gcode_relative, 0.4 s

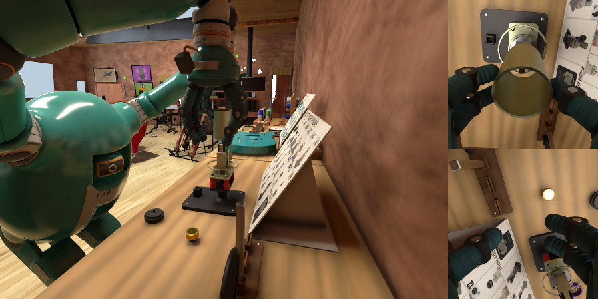R 547 -198 252, -2 0 -100, -97 23 2, 39, tips 0 -29 146, 12 28 147, -12 27 147. L 515 20 271, 0 0 -100, 100 -1 0, 44, tips 0 31 145, 12 -30 146, -12 -30 147. Base. Camera 657 -566 328, -22 94 -26, 97 23 -1

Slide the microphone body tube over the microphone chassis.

T1 G91 G1 X14.1 Y-65.7 Z-4.4 A0.0 B-0.9 C-3.7 S39.2
T2 G91 G1 X-0.4 Y-4.8 Z-1.1 A0.0 B0.0 C0.0 S29.0
